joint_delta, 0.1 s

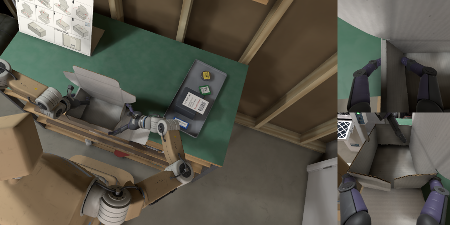R joints 48 41 -58 86 -54 22 122, 397 -98 45, 0 88 -47, 100 -1 0, 126, tips 0 -86 138, 0 82 140. L joints 83 12 -105 111 -78 -54 -79, 438 101 36, 65 -9 -76, -1 -99 11, 36, tips 0 25 144, 0 -28 145. Torso joints 490. Base. Camera 39 -370 1230, 37 3 -93, 32 -94 9

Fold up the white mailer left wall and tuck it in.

R498498498496501501496500t500516507i500479508 L523444462469450535561464t500478492i500537484 B500500500
